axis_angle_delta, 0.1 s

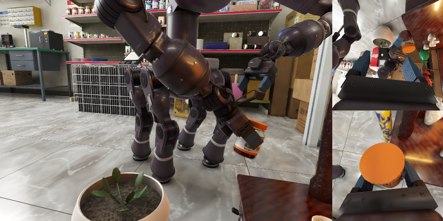R 542 -86 338, 29 62 -73, 90 -43 0, 71. L 436 50 483, 2 -61 -79, 100 2 1, 79. Camera 899 -592 536, -85 49 -20, 50 87 2

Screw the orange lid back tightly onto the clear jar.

right position: 4.1 -2.1 -1.3; rotation: 0.56 -0.31 -0.77 13.0; gripper: 5.4
left position: 0.0 0.0 0.0; rotation: -0.74 0.27 -0.62 0.1
